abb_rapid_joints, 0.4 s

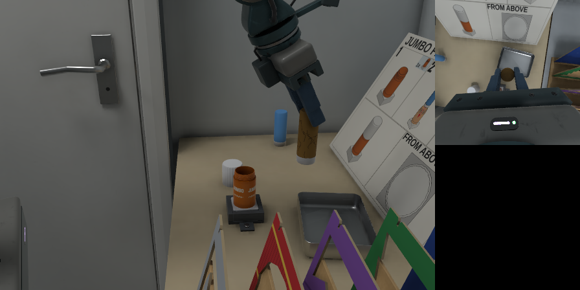R joints 16 15 2 97 3 41 -8, 621 -136 1003, 45 -7 -89, -15 -99 0, 29. Torso joints 393. Camera 258 -633 1221, 35 84 -41, 92 -39 -2
MoveAbsJ [16.3,15.5,1.9,96.7,3.5,40.9,-7.9], vmax, fine, tool0;
g_MoveTo 28.5;
Set_torso [393.1];

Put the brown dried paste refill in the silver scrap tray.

MoveAbsJ [20.1,24.3,4.0,93.4,2.9,35.0,-9.2], vmax, fine, tool0;
g_MoveTo 18.9;
